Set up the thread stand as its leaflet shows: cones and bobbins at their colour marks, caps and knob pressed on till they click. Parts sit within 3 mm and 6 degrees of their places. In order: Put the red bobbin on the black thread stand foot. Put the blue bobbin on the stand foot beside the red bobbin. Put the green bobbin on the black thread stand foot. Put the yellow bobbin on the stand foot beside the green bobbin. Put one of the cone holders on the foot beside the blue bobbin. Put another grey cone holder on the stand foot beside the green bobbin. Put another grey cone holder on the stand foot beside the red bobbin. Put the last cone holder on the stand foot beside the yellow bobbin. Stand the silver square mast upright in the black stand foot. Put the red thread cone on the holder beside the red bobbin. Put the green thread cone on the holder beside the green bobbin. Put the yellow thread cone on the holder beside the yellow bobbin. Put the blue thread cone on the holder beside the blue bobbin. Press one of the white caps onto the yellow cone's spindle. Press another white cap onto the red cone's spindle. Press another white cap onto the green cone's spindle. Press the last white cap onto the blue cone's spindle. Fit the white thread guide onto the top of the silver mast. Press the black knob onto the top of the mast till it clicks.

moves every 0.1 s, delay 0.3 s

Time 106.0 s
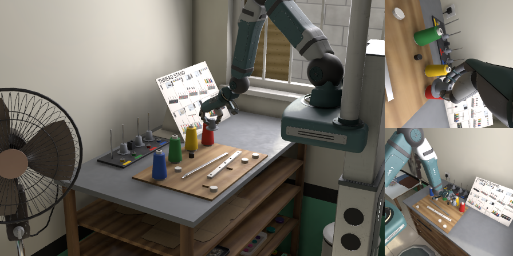C520 R518673756509586549402500518020t515529624i523564625m506564625e562543710

R448494487499492500500t501515496m500492497
R448495487500492501500t501517495i499493498m500491496
R447495487500492501500t501519494i499492498m500490496
R447495487500493501500
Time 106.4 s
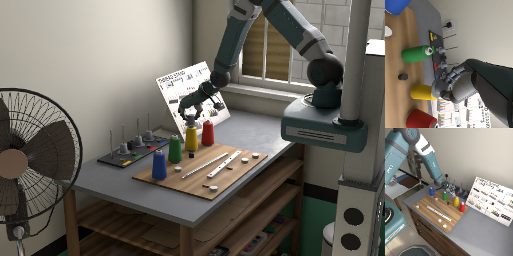C520 R496668751503587550400501505020t515529624i523564625m506564625e557542704

R448495487500493501500
R448496487500494501500t501518494
R448495487500494500500
R448495487500494500500t501517495i499494498
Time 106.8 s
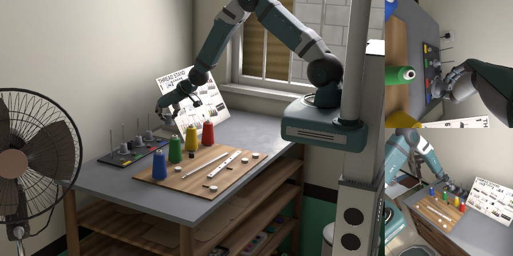C520 R474666747497587550400500494019t514529624i524563625m506564625e550547700

R448495487500495501500
R449496487500495501500
R449496487500495501500t501516495m500491496
R449497487500495501500
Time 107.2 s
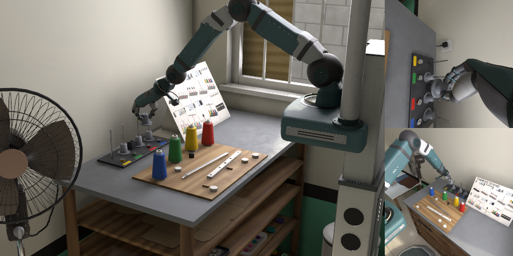C520 R452664742493587549401501485019t514529624i524563625m506564625e542554697

R452499488500496501500m499491497
R463503491500497501500
R476505494500498501500
R489504497
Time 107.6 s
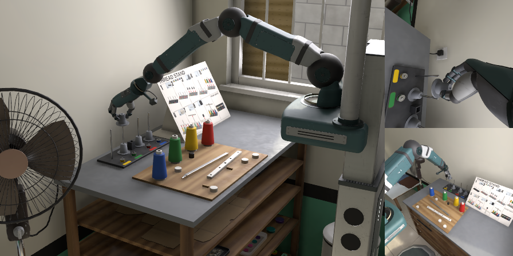C520 R430663737490587548402500478019t514529624i524563625m507564625e534566695

Rt501510497i499497499m500493497
R500500499
hold
Rt500512497i500495499
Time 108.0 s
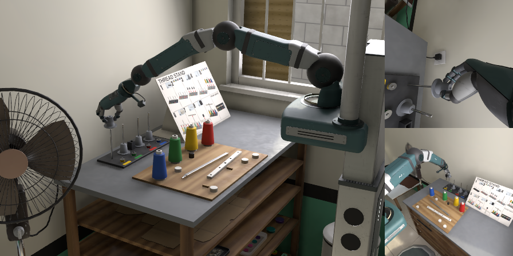C520 R421665735488587548403500476019t514529624i524563625m506564626e529577694

Rt500514496m500492497
Rt501515496
Ri499495499
Rt501514496
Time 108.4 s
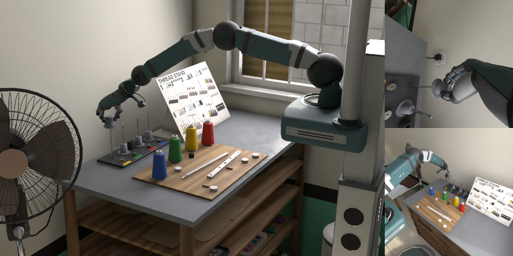C520 R421665735488587548403499476020t515529624i524563625m506564625e529577693

R500501501498502499500
R500503501496504499500t500512497
R499506501496504500500m500493497
R500510501497503500500t500511497i499496498
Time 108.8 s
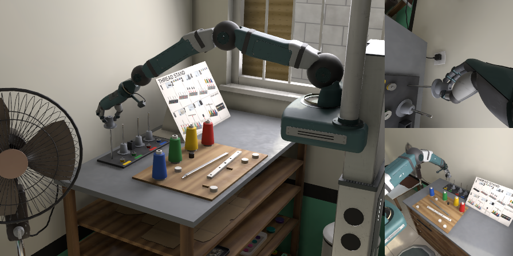C520 R421665735488587548403500476019t515529624i524563625m506564625e529577693

R500518501i499496499
R500526500i499497499
R500536500t501512497i499496499
R500543500
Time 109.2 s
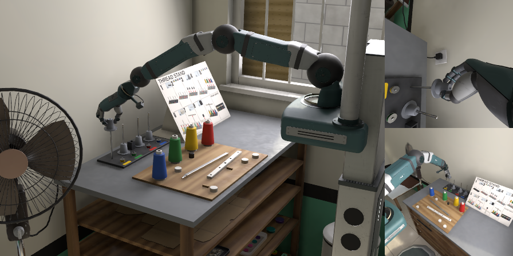C520 R421668735491589544402499481020t514529624i524563625m506564625e528580694

R500546500
R500545500
R500537500
R500527500
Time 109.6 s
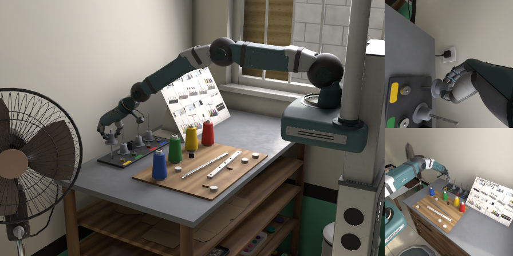C520 R421684735491590544402499481020t515529624i524563625m506564625e526591695

R500514500
R500505500
hold
hold
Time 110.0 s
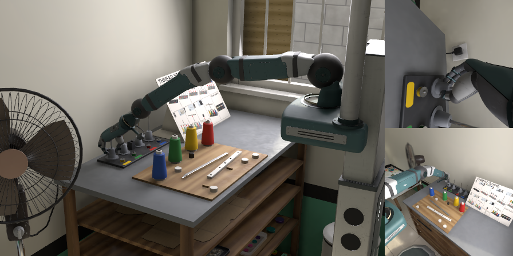C520 R421699735491590544402499481020t515529624i524563625m506564625e526606695

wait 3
Rt500506499i500498500m500496499
Rt500501500i500499500m500499500
Rt500498500i500502500m500502500
Rt500496500i500504500m500504500
Rt500495500i500507500m500506500
Rm500505500
Ri500503500
Rt501500500
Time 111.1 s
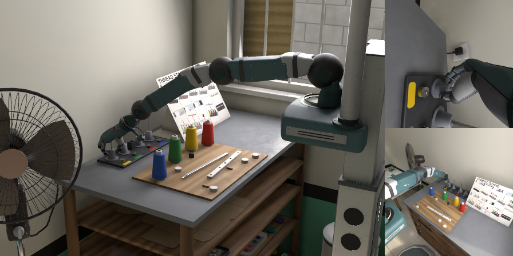C520 R421699735491589544402499481025t515526624i524566625m506566626e526608695

hold
hold
R502491498
R505483495498501500500t500505500i500495500m500494500
R513480483495504501500
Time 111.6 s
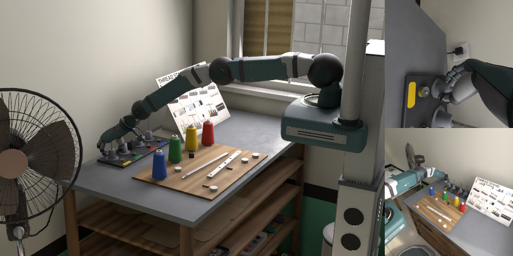C520 R421699735491589544402499481033t515523624i524571625m506571626e526608695

R524485472492506501500t500505500i500495500m500494500
R533491467489508501500t500501500i500499500m500499500
R539498468488510501500t500508498i499495499m500496498
R543501473487512502500t500502500i500498500m500499500
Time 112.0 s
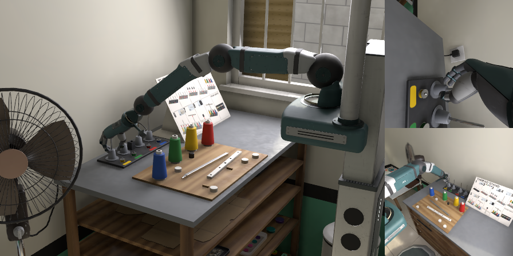C520 R425693730491591540401497485024t515527624i524566625m506566626e526596694

R546502477487513502500t500506499i499496499m500496499
R547502481488513501500t501512496i499494498m500493498
R546502483488513501500t500498500i500501500m500501500
R546502485488514501500t499494502
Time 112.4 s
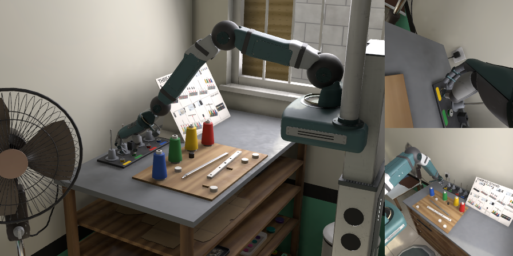C520 R442692717493597525400492501016t515532624i524563625m506563625e528577691

R546503487488514501500
R545503488488514501500
R545503489489514501500
R545502489489514501500
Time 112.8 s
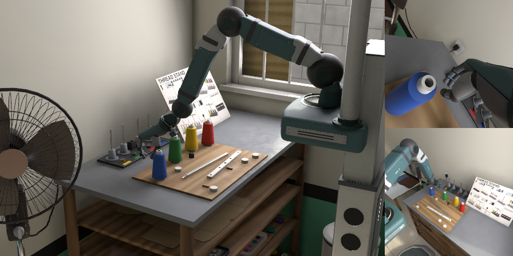C520 R462693709493599509403491522016t515532624i523563625m506563625e532565689

R544502489489514501500
R543504488489514501500
R540505489490513501500
R531508492493510501500
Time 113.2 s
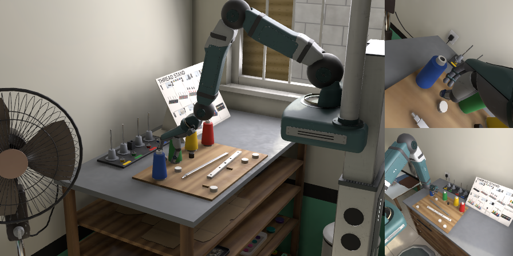C520 R481693703491599494410494543018t515530625i523563625m506564625e536559690

R520510495495506500500
R509507498498503500500
hold
R500500500
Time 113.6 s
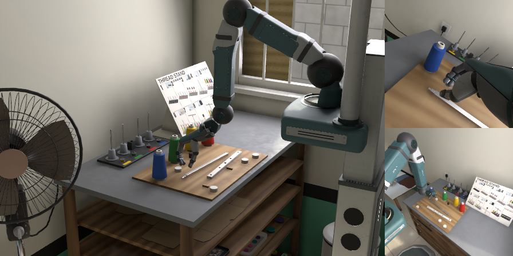C520 R496696699487598483418499558018t515530625i523563625m506564625e537557691

R500500500
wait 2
R500508500
R500515501
R501518501
